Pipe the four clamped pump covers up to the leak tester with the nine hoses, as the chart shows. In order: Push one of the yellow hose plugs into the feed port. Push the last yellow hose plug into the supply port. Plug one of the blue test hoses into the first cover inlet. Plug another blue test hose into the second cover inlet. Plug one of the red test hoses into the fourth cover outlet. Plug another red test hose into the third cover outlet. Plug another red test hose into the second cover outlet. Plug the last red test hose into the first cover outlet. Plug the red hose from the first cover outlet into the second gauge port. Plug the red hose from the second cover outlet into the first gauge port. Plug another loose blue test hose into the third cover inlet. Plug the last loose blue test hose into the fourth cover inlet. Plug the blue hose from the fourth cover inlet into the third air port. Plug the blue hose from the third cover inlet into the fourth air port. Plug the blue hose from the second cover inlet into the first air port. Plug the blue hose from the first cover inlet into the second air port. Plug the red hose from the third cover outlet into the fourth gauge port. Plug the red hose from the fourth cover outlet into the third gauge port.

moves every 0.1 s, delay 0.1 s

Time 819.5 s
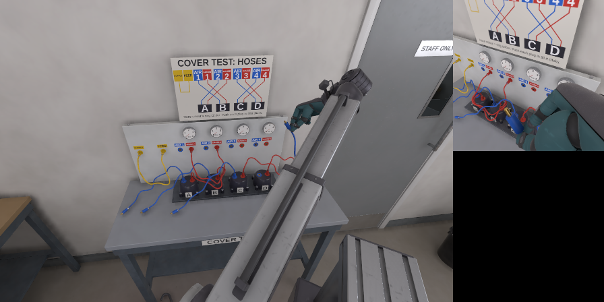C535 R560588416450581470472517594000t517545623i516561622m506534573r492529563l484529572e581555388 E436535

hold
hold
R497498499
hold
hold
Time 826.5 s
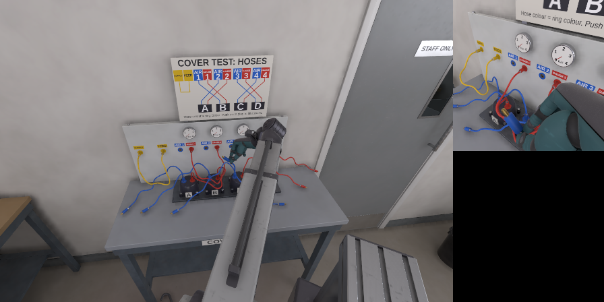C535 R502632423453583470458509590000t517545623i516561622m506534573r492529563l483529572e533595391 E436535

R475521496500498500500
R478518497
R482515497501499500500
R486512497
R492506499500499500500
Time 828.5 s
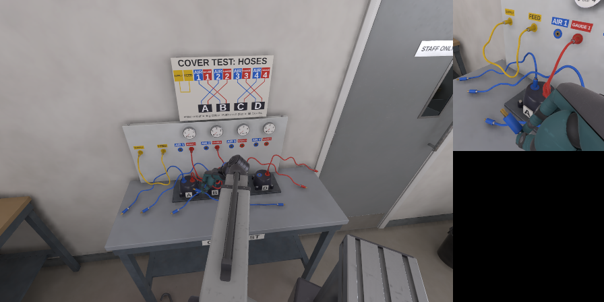C535 R472668415455583466450508586000t517545623i516561622m506534573r492529563l483529572e507627385 E436535

R483526494501499500500
R484525494501498501500
R484525494
R484525494500498500500
R485524494
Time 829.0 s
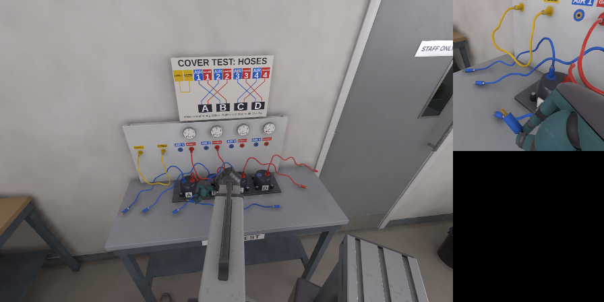C535 R463682412455582465447507585000t517545623i516561622m506534573r492529563l483529572e501638383 E436535

R487522495501498500500
R490519496
R491515497
R492513498500499500500
R493513498
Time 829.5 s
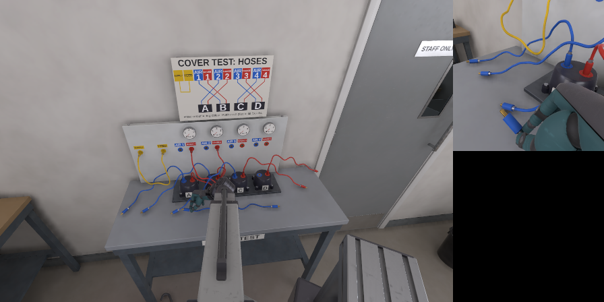C535 R456695409456583465445507583000t517545623i516561622m506534573r492529563l483529572e496647381 E436535

R493514498501499500500
R493514498501499500500
R494513498501499500500
R494511498501499500500
R496506499
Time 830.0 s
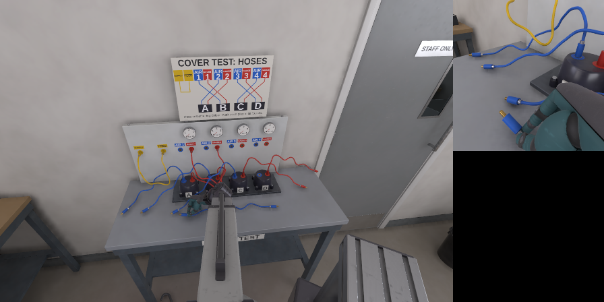C535 R453701408457583464444506582000t517545623i516561622m506534573r492529563l483529572e494654381 E436535

R498502499
hold
R499500500
hold
hold
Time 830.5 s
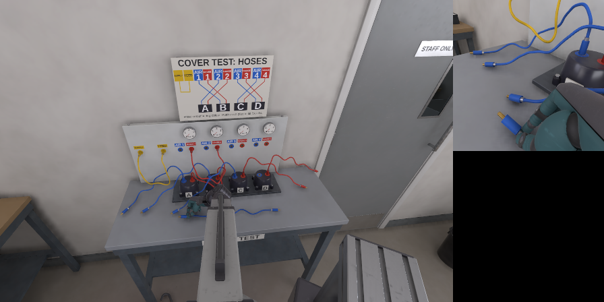C535 R452704408457583465443505582000t517545623i516561622m506534573r492529563l483529572e493655381 E436535

hold
R500501500
hold
hold
hold
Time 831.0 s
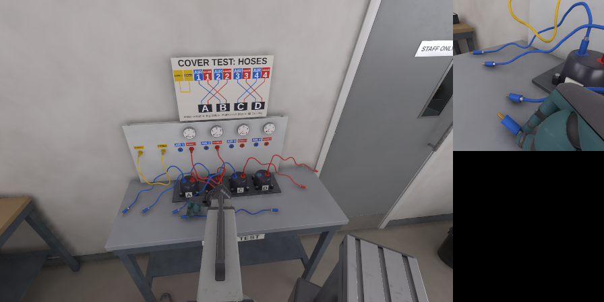C535 R453704408457583465443505582000t517545623i516561622m506534573r492529563l483529572e493655381 E436535

R493499498499499500500
R485498494
R478497490
R473497488500499500500
R470497487
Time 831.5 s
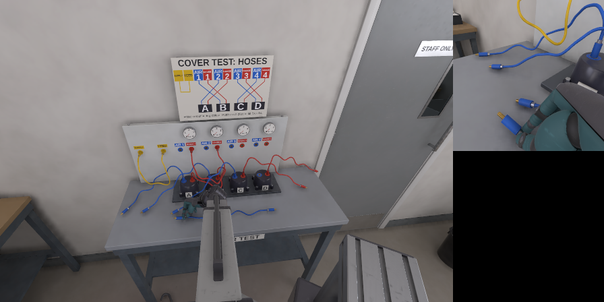C535 R446703405457583464442506581000t517545623i516561622m506534573r492529563l483529572e489654379 E436535

R469496486499499499500
R469497486499499499500
R470498488500499500500
R472499490500499501500
R473500492
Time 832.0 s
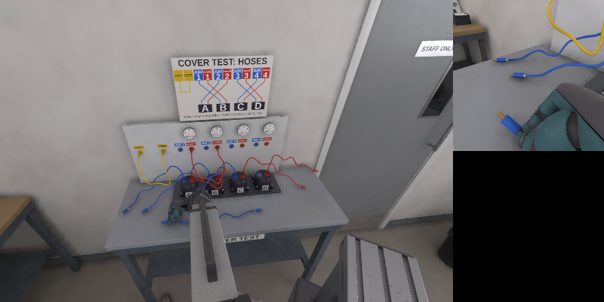C535 R432702399459583462441507580000t517545623i516561622m506534573r492529563l483529572e476653374 E436535

R474502493
R474502494500500500500
R475502494
R475502495
R476503495
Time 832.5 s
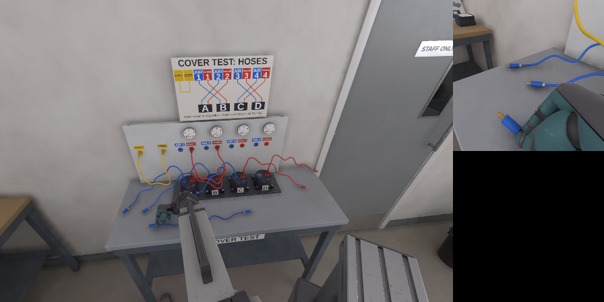C535 R417702394459583462440507580000t517545623i516561622m506534573r492529563l483529572e466653371 E436535

R478504496501500501500
R482504496
R487503497501500501500
R493501499
hold
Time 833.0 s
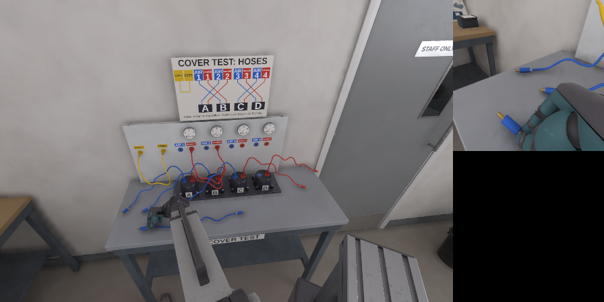C535 R408704392458583463440505580000t517545623i516561622m506534573r492529563l483529572e458655369 E436535

hold
hold
Rt497491499i500498500m500502514r499502515l500503500
R499500501t497485498i500501500
R499499501t497480498i499505501
R499499501501499500500i499508501m500501505r500502506l501501500
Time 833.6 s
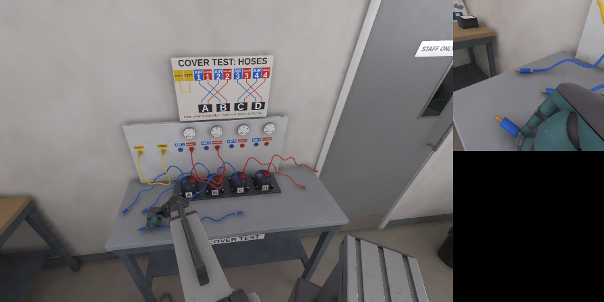C535 R408704392458583463440505580000t517542622i516559622m506534577r492529568l482530573e458655369 E436535

Rt500494501m500501502l501501500
R499500500t501501501l501501500
R499499500
Rl501501499
R500499500500499499500
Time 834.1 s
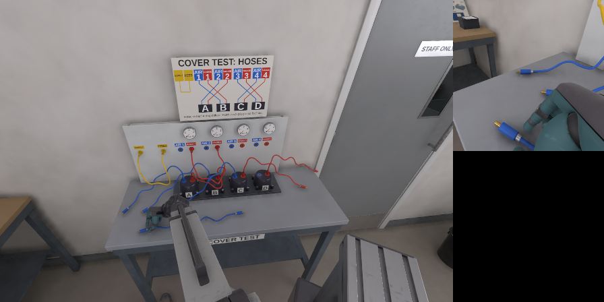C535 R408703393458583463439504579009t515527622i515567623m506536587r492532578l481532573e457655369 E436535

Rl501500499
R499498501501499499500l501500499
R499496502503498499500l501500499
R500490502506494498500
R501484503509490496500
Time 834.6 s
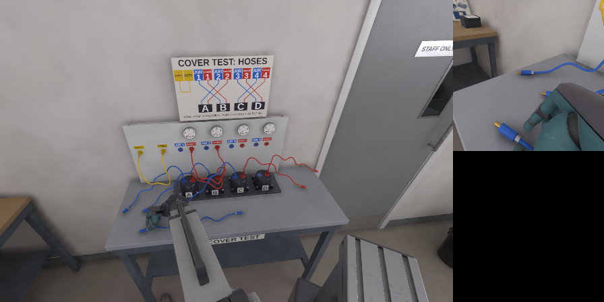C535 R408702393460584464438504578009t515528622i515567623m506536587r492532578l481532571e457653369 E436535

R502481504511488495500
R503481504511487494500
R505481504512486493500
R509482505513485492500
R517483506514483490500
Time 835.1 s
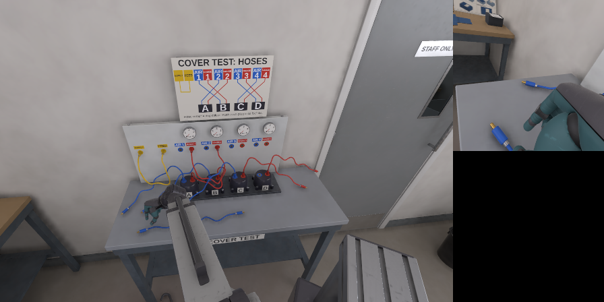C535 R411693395475594475422497563009t515528622i515567623m506536587r492532578l481532571e456643371 E436535

R524482508515480488500
R528482510515479486500
R530483512515478484500
R531483513515477483500
R532483512514477483500
